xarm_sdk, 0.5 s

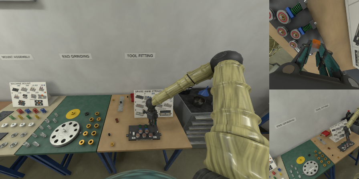R 550 -331 962, -18 -11 -98, 52 -86 0, 23. Base. Head -17 36. Camera 134 -27 1698, 78 -24 -58, -29 -96 0
arm.set_servo_cartesian([550.4, -330.5, 962.4, 179.7, 12.1, 31.2])
arm.set_gripper_position(174)
base.move(0.0, 0.0, 0.0)
head.move(-17.1, 35.6)

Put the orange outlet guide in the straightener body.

arm.set_servo_cartesian([496.8, -333.8, 969.3, 179.7, 12.4, 68.8])
arm.set_gripper_position(100)
base.move(-0.2, 0.0, 0.0)
head.move(-17.0, 35.6)
